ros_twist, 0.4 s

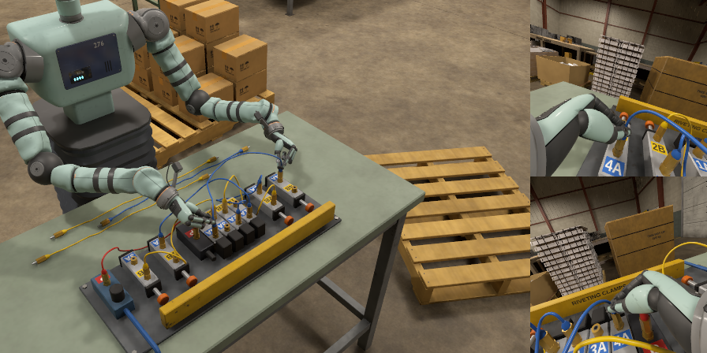R 637 7 107, 47 73 -50, 85 -53 1, 0, tips 14 35 106, 15 45 106, 5 38 53. L 584 313 106, 47 -73 -50, -84 -54 -1, 0, tips 16 -35 105, 15 -43 105, 5 -38 53. Base. Camera 1435 -538 1036, -57 53 -63, 67 75 2

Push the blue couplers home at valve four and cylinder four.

right_twist: {linear: {x: -0.007, y: -0.014, z: 0.029}, angular: {x: 0.02, y: -0.02, z: 0.00}}
right_gripper: {position: 0.020}
right_thumb: {thumb_x: -0.004, thumb_y: -0.102, thumb_z: 0.014}
right_index: {index_x: -0.009, index_y: 0.097, index_z: 0.019}
right_middle: {middle_x: 0.000, middle_y: -0.006, middle_z: 0.021}
left_twist: {linear: {x: -0.007, y: 0.018, z: 0.028}, angular: {x: -0.02, y: -0.02, z: 0.00}}
left_gripper: {position: 0.020}
left_thumb: {thumb_x: -0.007, thumb_y: 0.097, thumb_z: 0.021}
left_index: {index_x: -0.013, index_y: -0.104, index_z: 0.024}
left_middle: {middle_x: 0.000, middle_y: 0.003, middle_z: 0.023}
cmd_vel: {linear: {x: 0.000, y: 0.000}, angular: {z: 0.000}}
